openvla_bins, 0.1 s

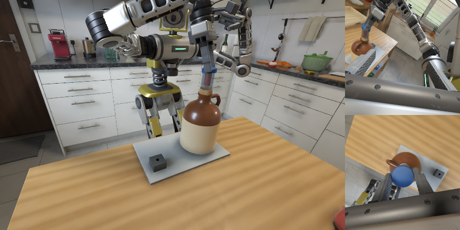R 117 -150 485, 24 91 33, -41 40 -82, 46. L 215 -419 715, -75 49 -44, -66 -57 49, 110. Camera 397, 6 -88 -47

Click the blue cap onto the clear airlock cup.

128 128 128 130 125 133 84 128 128 128 128 128 128 255
